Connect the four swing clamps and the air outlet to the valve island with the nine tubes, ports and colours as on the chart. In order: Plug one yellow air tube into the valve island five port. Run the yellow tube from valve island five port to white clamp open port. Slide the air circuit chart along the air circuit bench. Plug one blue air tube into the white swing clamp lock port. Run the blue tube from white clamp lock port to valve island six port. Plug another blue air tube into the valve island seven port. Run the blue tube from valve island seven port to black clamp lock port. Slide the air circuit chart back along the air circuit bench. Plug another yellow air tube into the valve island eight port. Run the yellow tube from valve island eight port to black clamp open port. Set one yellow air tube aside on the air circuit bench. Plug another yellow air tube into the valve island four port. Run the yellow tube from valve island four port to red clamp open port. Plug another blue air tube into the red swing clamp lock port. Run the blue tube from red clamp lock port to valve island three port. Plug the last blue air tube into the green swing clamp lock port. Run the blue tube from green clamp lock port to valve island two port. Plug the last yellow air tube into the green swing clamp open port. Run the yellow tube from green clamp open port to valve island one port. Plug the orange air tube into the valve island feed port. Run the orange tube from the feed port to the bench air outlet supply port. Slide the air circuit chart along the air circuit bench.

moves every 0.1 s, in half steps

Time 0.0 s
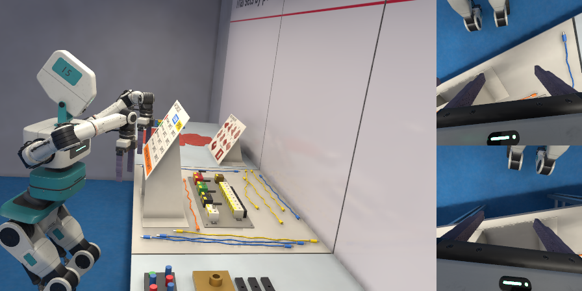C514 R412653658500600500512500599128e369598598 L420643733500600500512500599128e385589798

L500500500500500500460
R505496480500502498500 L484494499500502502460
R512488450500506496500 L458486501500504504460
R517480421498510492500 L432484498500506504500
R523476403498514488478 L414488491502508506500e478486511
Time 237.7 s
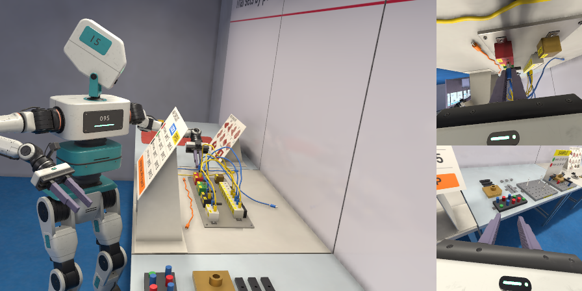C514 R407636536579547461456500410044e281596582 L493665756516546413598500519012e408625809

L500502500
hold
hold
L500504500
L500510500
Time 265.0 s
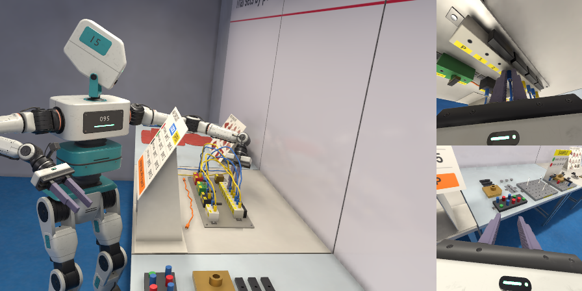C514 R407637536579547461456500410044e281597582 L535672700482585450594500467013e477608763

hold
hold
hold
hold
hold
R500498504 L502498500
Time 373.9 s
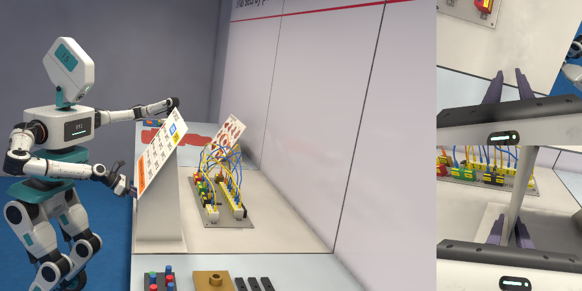C514 R448674645586547517520500402026e324628598 L450655792507599489418500443032e390618841

hold
R500500500
hold
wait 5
R501498502
hold
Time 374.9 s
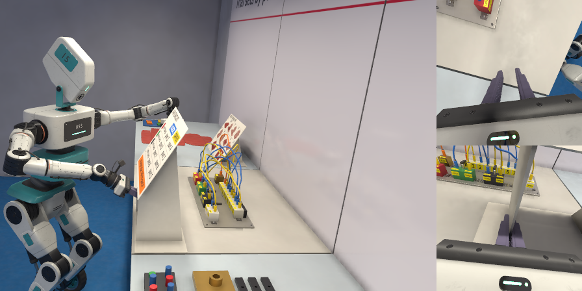C514 R448674645586547517520500402003e324628598 L450655792507599489418500443032e390618841

hold
hold
R500496517
R498494537
R496494556
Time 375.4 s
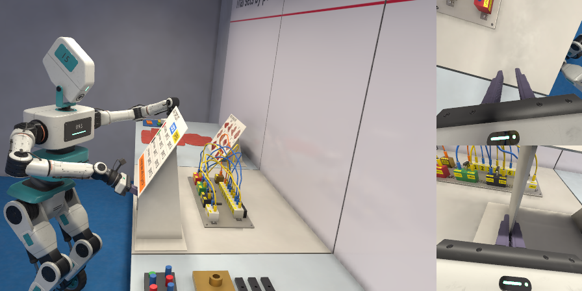C514 R448673650586547517519500402003e326629599 L450655792507599489418500443032e390618841

R495496565e525512512
R496496575e534514518
R496496580e539514522
R496496580e543512526
R494498580497496499500e544516529
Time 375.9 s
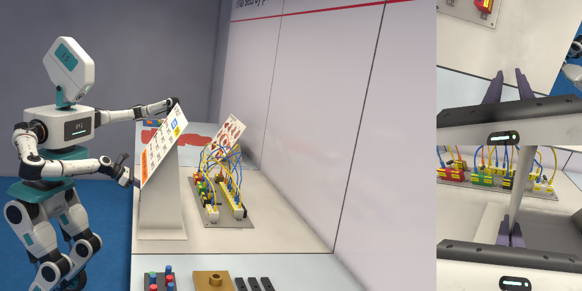C514 R446673671586547517519501402003e335634604 L450655792507599489418500443032e390617841

R494498580e545516533
R496498580e546516537
R496498575e545514539
R496500569e543510540
R495502554e533510533
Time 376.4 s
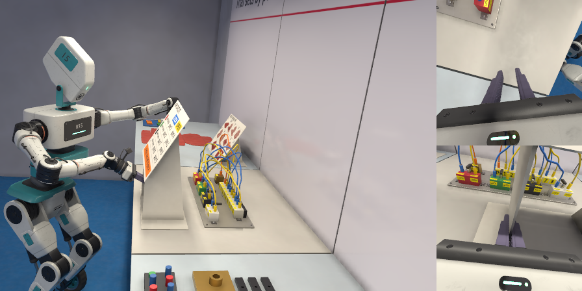C514 R445673691586547518520500402003e348638614 L450655792507599489418500443032e390617841

R497504539499500498540e524510526
R499502522499500498540
R498502507500500500540
R500500500500498500535
hold
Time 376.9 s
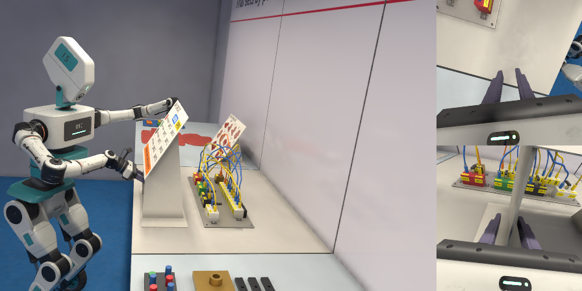C514 R445674695587547517520500402044e351639617 L450655792507599489418500443032e390617841

hold
R496500499
R475488494
R452474491
R439466487
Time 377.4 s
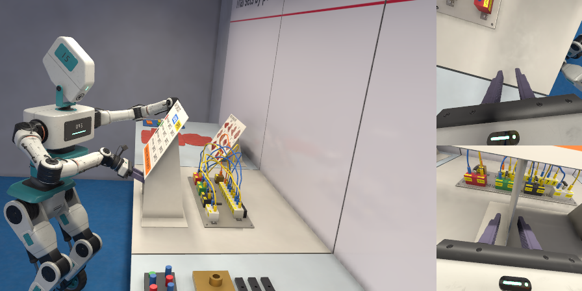C514 R438670693587547518520500402044e348638614 L450655792507599489418500443032e390617841

R432464485
R430462486e471476470
R432462485e473474476
R439468487e474482479
R452474489e480482486
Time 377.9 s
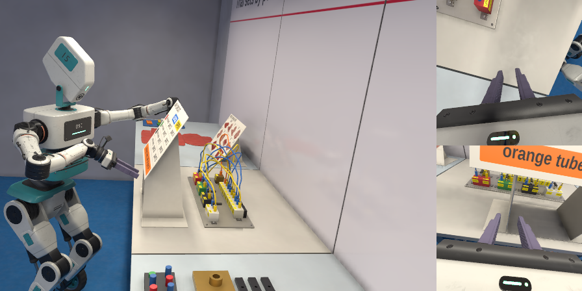C514 R420660690587547518520500402044e340633607 L450655792507599489418499443032e390617841

R473486495e488488489
R491496499
hold
hold
hold
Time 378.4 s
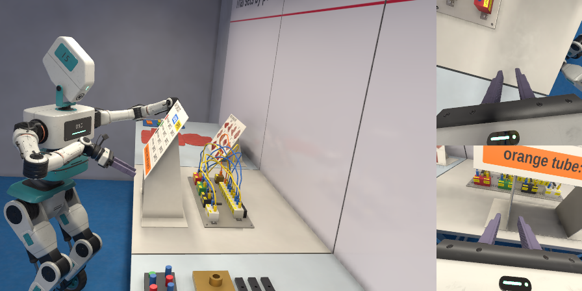C514 R418659689587547518520500402044e338632606 L450655792507599489418500443032e390617841

hold
hold
hold
hold
hold
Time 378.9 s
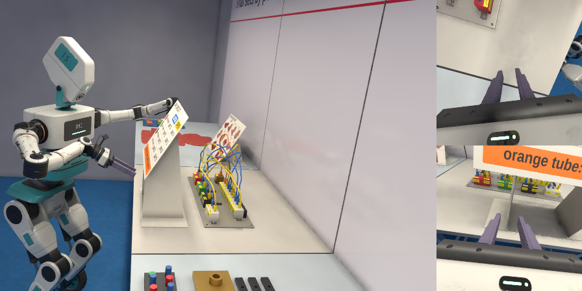C514 R418659689587547517520500402044e338632606 L450655792507599489418500443032e390617841

done
